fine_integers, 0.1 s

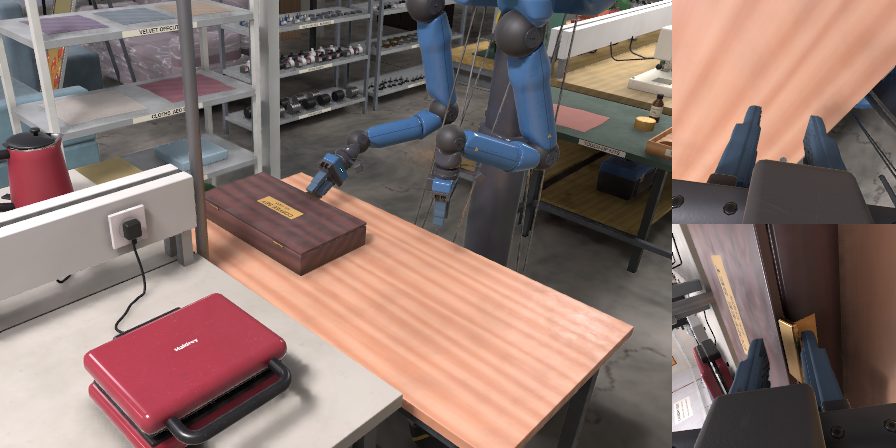R 457 -146 78, 79 30 -53, -50 -19 -85, 30. L 240 217 133, 0 0 -100, -71 -71 0, 39. Base. Camera 1146 1463 927, -38 -79 -48, -91 41 3
45722,-14646,7802,-18216,12620,-7006,3034,24040,21730,13282,-28974,12049,21,3940,0,0,0

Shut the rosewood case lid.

45651,-14713,7475,-18195,12597,-7045,3010,24063,21737,13275,-28976,12050,22,3940,3,-1,1
